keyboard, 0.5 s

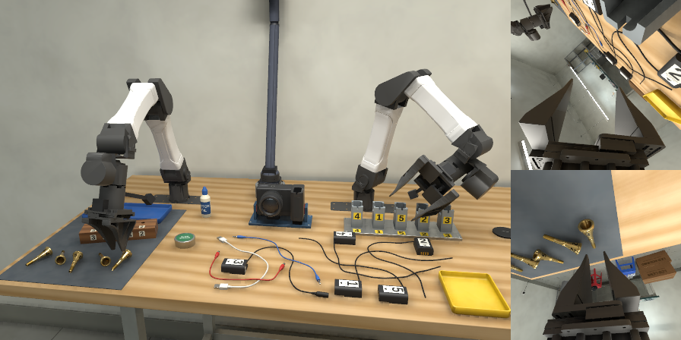R -342 488 926, -11 93 -36, 95 -1 -32, 26. L 354 430 984, -81 27 -52, 56 62 -55, 75. Camera 541, -1 31 95, 100 3 0

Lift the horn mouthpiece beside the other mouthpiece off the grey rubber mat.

R> d4 f6 s1
